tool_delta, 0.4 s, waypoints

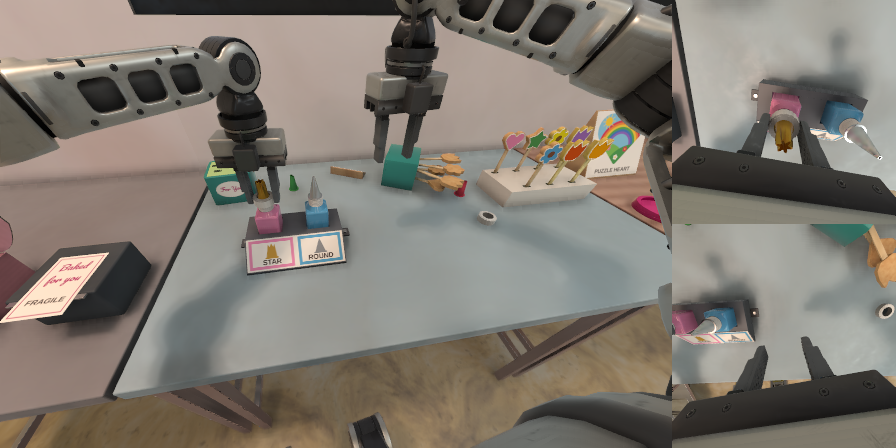R 104 176 388, 0 100 0, 94 0 33, 47. L -142 253 362, 0 100 0, 100 0 8, 39. Base. Head -16 42. Camera 378, 0 67 74, 100 0 0

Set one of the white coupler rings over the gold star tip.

R500500500 L500500501500500554495 B500500500
